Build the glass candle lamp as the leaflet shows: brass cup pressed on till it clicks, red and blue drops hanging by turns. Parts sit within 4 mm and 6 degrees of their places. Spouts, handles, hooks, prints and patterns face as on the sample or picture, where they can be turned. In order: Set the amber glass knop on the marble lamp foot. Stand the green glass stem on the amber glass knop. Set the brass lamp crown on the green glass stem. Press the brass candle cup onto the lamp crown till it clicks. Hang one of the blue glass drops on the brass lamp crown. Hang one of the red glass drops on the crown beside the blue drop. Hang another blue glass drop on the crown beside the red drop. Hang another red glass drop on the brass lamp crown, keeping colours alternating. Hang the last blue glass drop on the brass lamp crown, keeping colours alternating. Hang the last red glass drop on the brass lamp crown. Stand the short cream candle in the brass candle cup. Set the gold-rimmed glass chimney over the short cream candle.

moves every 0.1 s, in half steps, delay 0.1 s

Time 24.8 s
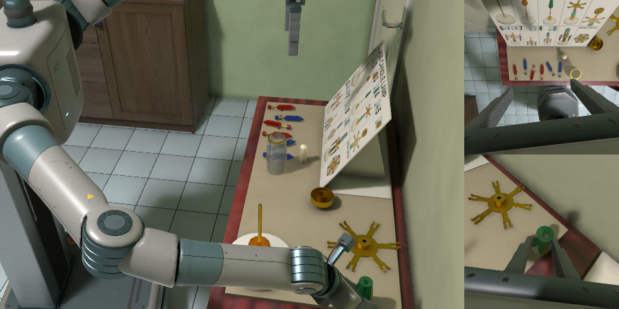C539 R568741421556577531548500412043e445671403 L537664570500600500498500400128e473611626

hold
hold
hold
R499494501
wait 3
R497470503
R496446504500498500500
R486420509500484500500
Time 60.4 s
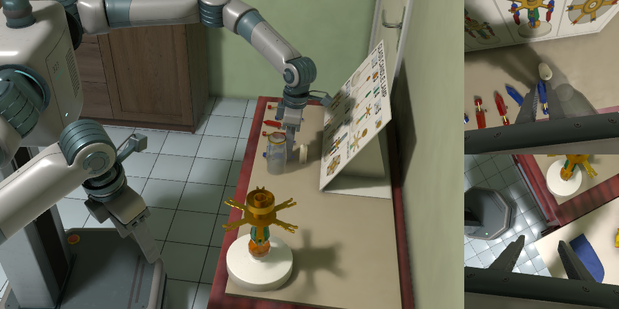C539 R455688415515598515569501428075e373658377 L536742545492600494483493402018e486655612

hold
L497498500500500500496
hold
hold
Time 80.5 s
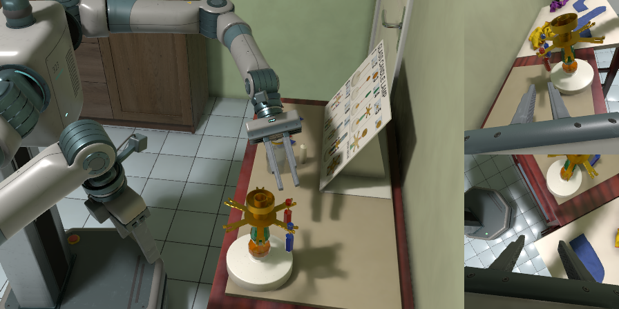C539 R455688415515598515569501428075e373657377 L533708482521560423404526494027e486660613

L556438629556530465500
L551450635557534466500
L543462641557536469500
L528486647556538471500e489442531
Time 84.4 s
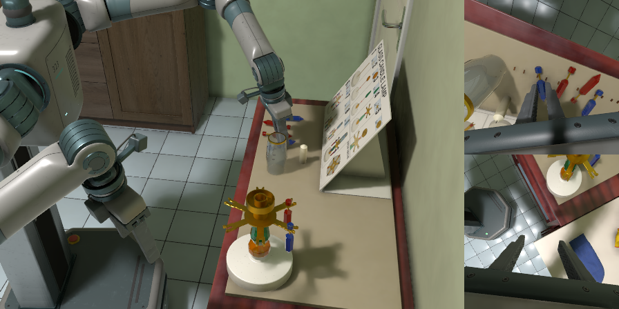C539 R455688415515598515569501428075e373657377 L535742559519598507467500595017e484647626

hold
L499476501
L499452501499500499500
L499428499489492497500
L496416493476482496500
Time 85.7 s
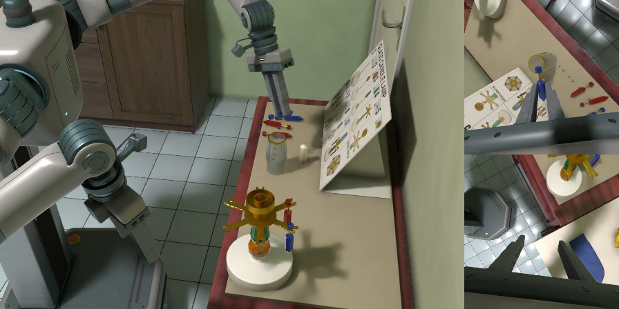C539 R455688416515598515569501428075e373658377 L531702542526589462432545559017e477637644

L457450357435464521500
L456464352437466525500
L452482351437468528500
L453496352436472530500e525580457
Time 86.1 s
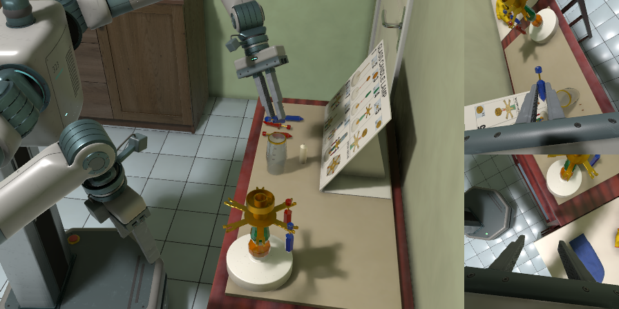C539 R455688415515598515569501428075e373658377 L525694518526574438417550525017e479643639

L453514358436474532500
L456528367436478535500
L459548378436480538500
L465562392436484541500
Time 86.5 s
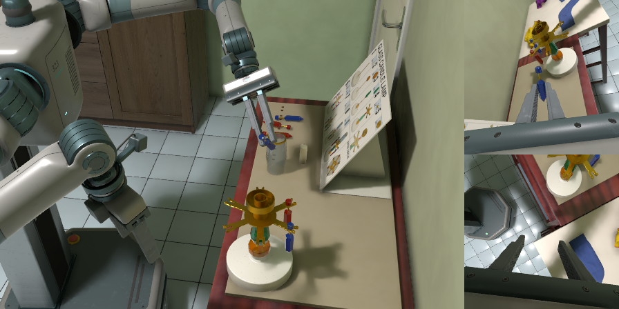C539 R455688415515598515569500428075e373657377 L518697495525554419407537496017e483663631

L474568409439486541500
L480566423446490539500
L486548437455492532500
L490528449467496523500
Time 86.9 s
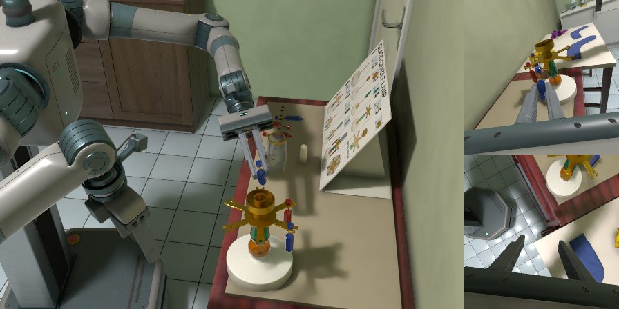C539 R455688416515598515569501428075e373657377 L514707479521530407402511481017e479692624

L495512468479498513500
L498504484490498507500
hold
hold
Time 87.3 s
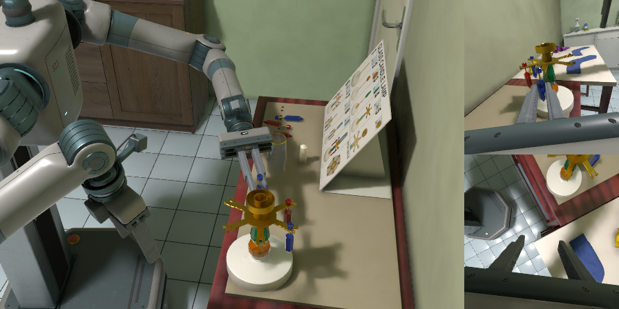C539 R455688415515598515569501428075e373657377 L513710473521521404402501479017e477699620

hold
L496498493
L494496483
L495496476
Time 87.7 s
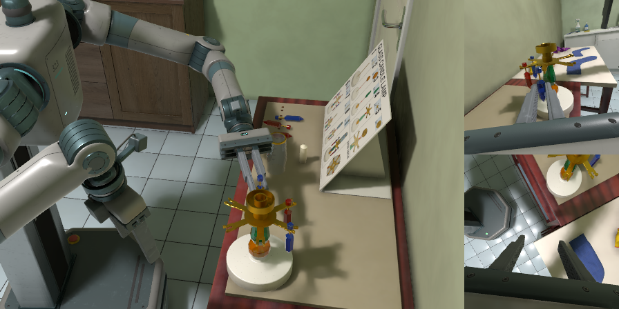C539 R455688416515598515569500428075e373657377 L513710473521521404402500479017e477699619

L497498472
L498498473
L498498473
L508498480
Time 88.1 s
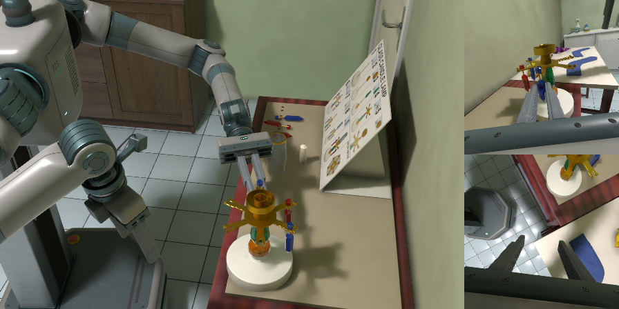C539 R455688415515598515569501428075e373657377 L513710468521521404402500479017e477700614

L517498486
L525496491
L530496492
L531496491
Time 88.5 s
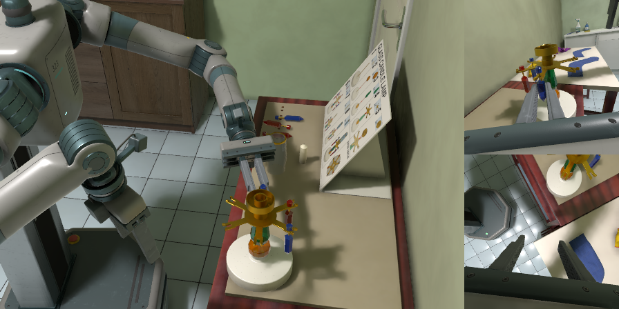C539 R455688415515598515569500428075e373657377 L516710465521521404402500479017e479695611

L529498489
L522506491
L514512494
L507512498
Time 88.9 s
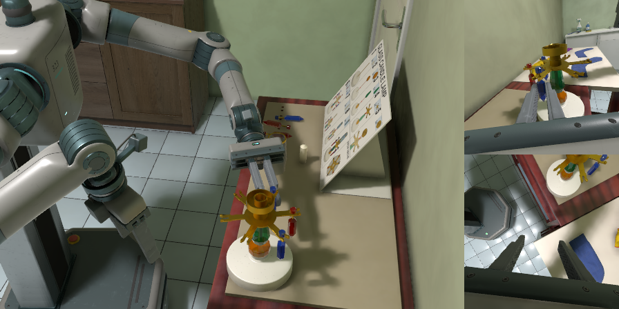C539 R455688415515598515569500428075e373657377 L521711463521521404402500479017e482688609

hold
hold
hold
hold
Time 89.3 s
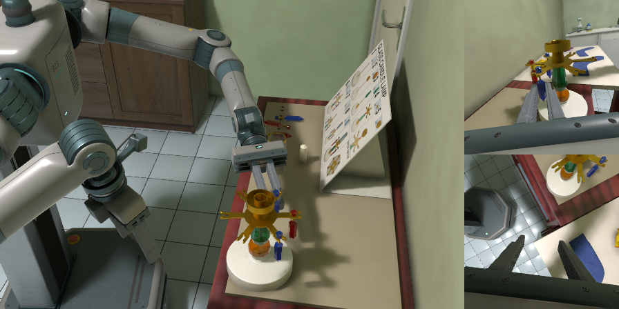C539 R455688415515598515569500428075e373657377 L522712463521521404402500479017e482688608

hold
hold
L494496500
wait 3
L494498503499500499510
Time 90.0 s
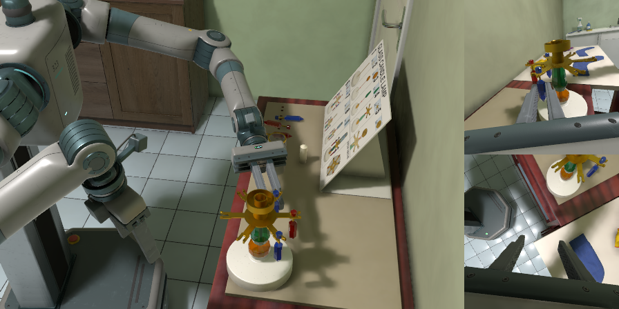C539 R455688416515598515569501428075e373657377 L522712463521521404402500479017e482688608

hold
L496498502
hold
hold
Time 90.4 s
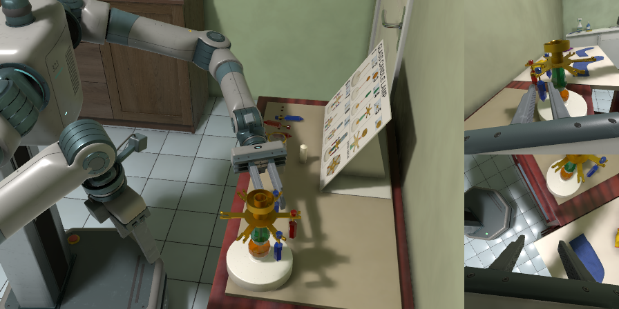C539 R455688415515598515569501428075e373657377 L521712463521520404402501479027e481689608

hold
L491498524
L485498547500500503500
L480500570507500510500
L473500585515500520500
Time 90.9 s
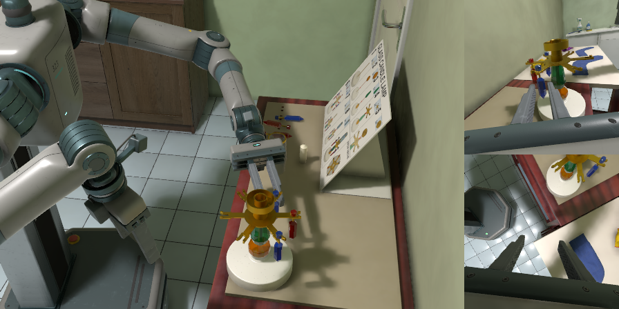C539 R455688415515598515569501428075e373657377 L520713468521522405402499479027e481690614

L464504607526498531500
L456510627536496540500e505414599
L449512642542494546500e502398602
L448512652546492547500
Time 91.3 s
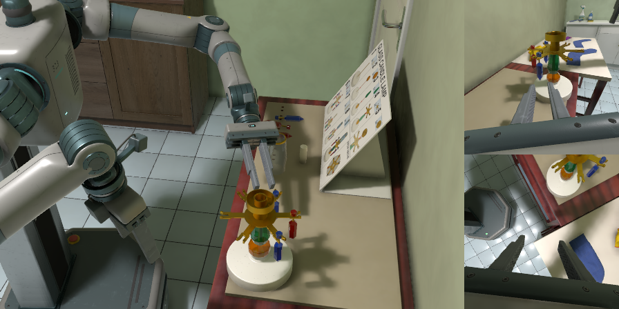C539 R455688416515598515569501428075e373657377 L515714487517541410405484475027e481680630

L451512658548490549500
L457510661549488547500
L465512663550486546500e479416574
L477510666550484543500e479418563
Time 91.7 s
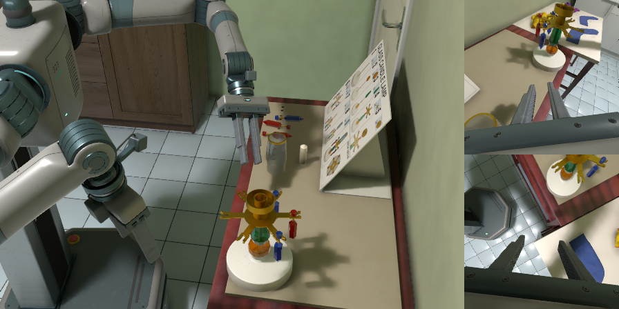C539 R455688416515598515569501428075e373658377 L508716513509566426413468461027e478665645

Re504498498 L492512667552480541500e480422550
L505514665553478540500e484432534
L520514664553476537500e488440521
L534516663553474534500e494448506
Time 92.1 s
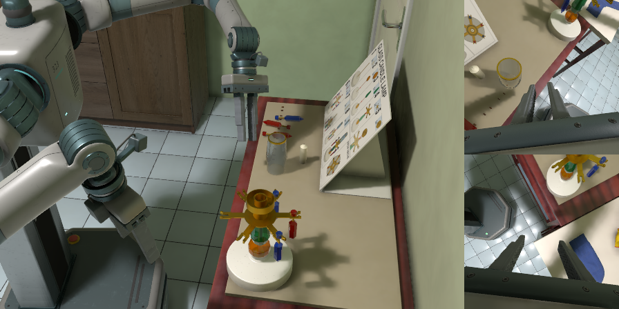C539 R455688416515598515569501428075e373658377 L508719540499585448427464442027e475653653

L547520659554474533500e501452490
L556524656556472529500e508462477
L562530649556472526500e516468460
L565536640557470521500e522480449
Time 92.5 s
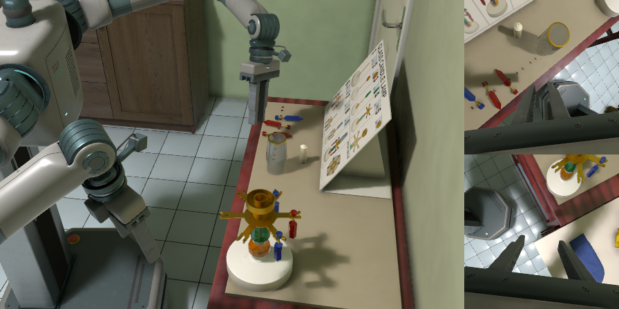C539 R455688416515598515569500428075e373658377 L517723565490596475443473422027e475647651

L563542625553472517500e527490437
L553546604548476513500
L538546576541480509500
L525542549534484505500
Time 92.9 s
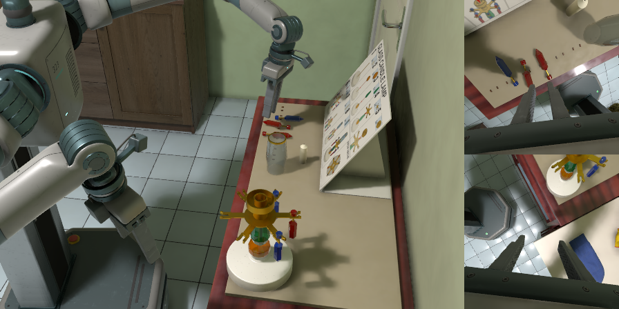C539 R455688415515598515569500428075e373658377 L526730583482598499457492410027e479646642

L512530525
hold
hold
hold
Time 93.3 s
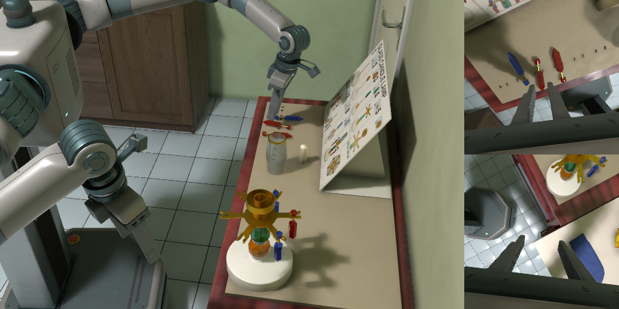C539 R455688416515598515569500428075e373658377 L528734586481598508461500408027e480647638

hold
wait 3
L501500501
hold
hold
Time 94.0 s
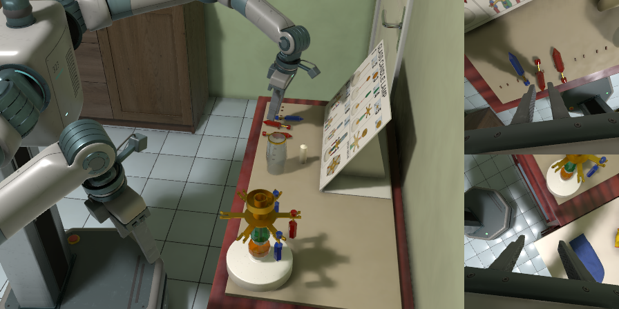C539 R455688416515598515569501428075e373658377 L528735586481598508461500408027e481648638

hold
hold
L497516503
L497534503
L497542503501498501500
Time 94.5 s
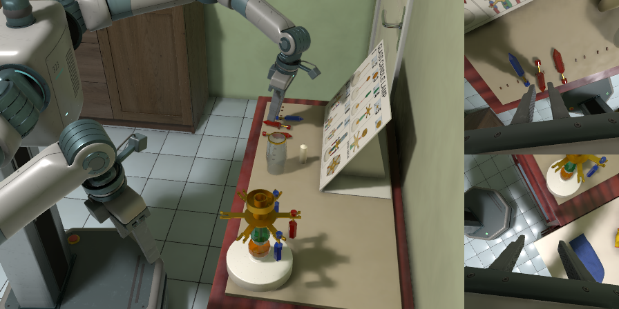C539 R455688415515598515569500428075e373658377 L528737586481598508461500408027e481649638

L499536501
L497524500
hold
L497502503
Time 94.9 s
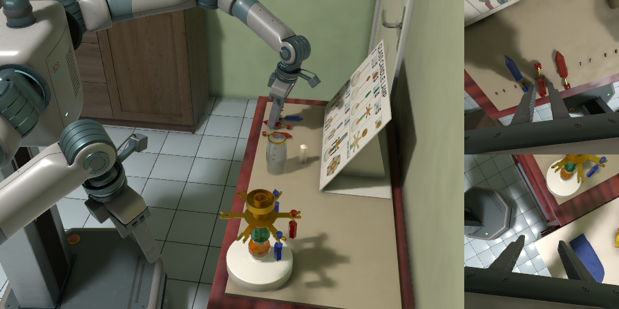C539 R455688415515598515569501428075e373658377 L528742586480598508462500408027e481652637

hold
hold
hold
hold
L499498501499500499496
